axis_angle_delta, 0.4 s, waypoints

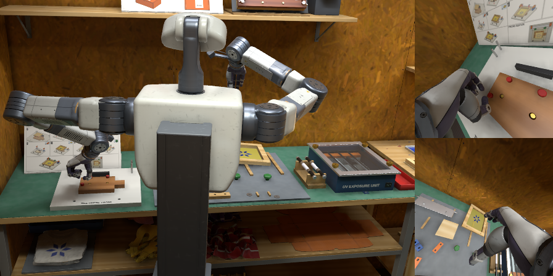R 612 -125 406, 0 0 -100, 100 0 0, 96, tips 15 -12 123, 21 106 124, 4 106 125, -13 107 122, -28 104 102. L 421 457 64, 0 0 -100, -33 -94 0, 6, tips 17 -32 107, 18 -62 108, 6 -43 74, -10 -40 66, -22 -39 59. Base. Camera -1139 -86 869, 93 3 -36, 4 -100 4

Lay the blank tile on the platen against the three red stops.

right position: 0.0 0.0 0.0
left position: 0.0 0.0 1.1; rotation: -0.38 -0.23 -0.90 0.1; thumb: 0.0 0.0 0.0; index: 0.0 0.1 0.1; middle: 0.0 0.0 0.0; ring: 0.0 0.0 0.0; little: 0.0 0.0 0.0
base: 0.0 0.0 0.0
